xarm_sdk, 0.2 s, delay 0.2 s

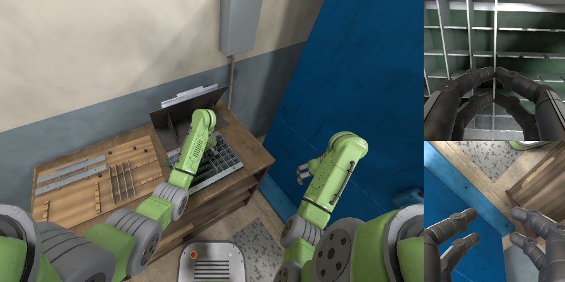R 384 -410 107, 0 0 -100, 22 97 0, 40, tips 18 -28 146, 18 28 147, -18 28 147, -18 -28 147. L 532 27 66, -1 -4 -100, -49 87 -2, 0, tips 19 5 145, 18 -6 146, -18 -6 145, -18 5 145. Base. Head 0 53. Camera 96 7 769, 60 0 -80, 0 -100 0
right.set_servo_cartesian([383.9, -410.1, 107.4, -179.9, -0.2, 167.1])
right.set_gripper_position(270)
right.move_thumb(18.4, -28.1, 146.4)
right.move_index(18.4, 27.9, 146.8)
right.move_middle(-18.4, 27.9, 146.7)
right.move_ring(-18.4, -27.9, 146.8)
left.set_servo_cartesian([531.7, 27.0, 66.4, -178.6, -1.6, -150.4])
left.set_gripper_position(0)
left.move_thumb(18.7, 5.3, 145.0)
left.move_index(18.4, -5.8, 145.6)
left.move_middle(-18.4, -5.6, 145.5)
left.move_ring(-18.4, 5.5, 145.3)
base.move(0.0, 0.0, 0.0)
head.move(0.0, 53.5)

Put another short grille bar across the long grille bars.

right.set_servo_cartesian([384.6, -409.7, 107.2, -179.9, -0.2, 167.1])
right.set_gripper_position(271)
right.move_thumb(18.4, -28.3, 146.4)
right.move_index(18.4, 28.2, 146.8)
right.move_middle(-18.4, 28.2, 146.8)
right.move_ring(-18.4, -28.3, 146.8)
left.set_servo_cartesian([531.1, 27.3, 56.1, -178.6, 0.0, -150.4])
left.move_thumb(18.6, -21.9, 126.4)
left.move_index(18.4, 34.0, 114.9)
left.move_middle(-18.4, 34.1, 114.5)
left.move_ring(-18.4, -33.0, 115.7)
base.move(0.1, 0.0, 0.0)
